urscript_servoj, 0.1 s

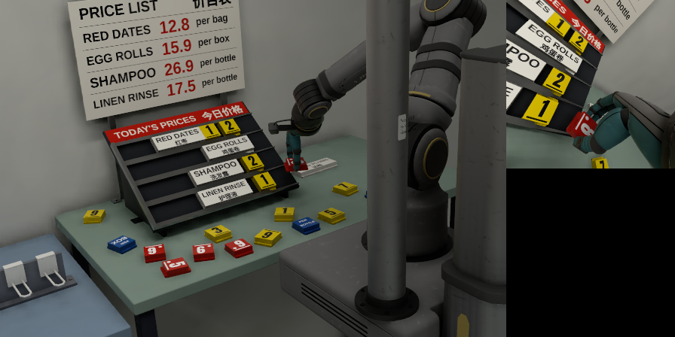R joints 81 40 82 133 70 -44 -77, 475 -67 92, 13 0 -99, 89 -44 12, 35, tips 13 15 104, 18 62 105, 3 63 105. Torso joints 512. Base. Camera -639 706 574, 81 -48 -34, -53 -84 -7
servoj([1.4075, 0.6895, 1.4281, 2.3199, 1.2258, -0.7660, -1.3383])
rq_move(144)
set_thumb([0.013, 0.015, 0.104])
set_index([0.018, 0.062, 0.105])
set_middle([0.003, 0.063, 0.105])
set_torso([0.512])
set_base([0.000, 0.000, 0.0000])

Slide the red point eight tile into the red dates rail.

servoj([1.5230, 0.7068, 1.4296, 2.2472, 1.1108, -0.3846, -1.7116])
rq_move(190)
set_thumb([0.014, 0.030, 0.102])
set_index([0.017, 0.053, 0.103])
set_middle([0.003, 0.057, 0.103])
set_base([0.000, 0.000, -0.0001])
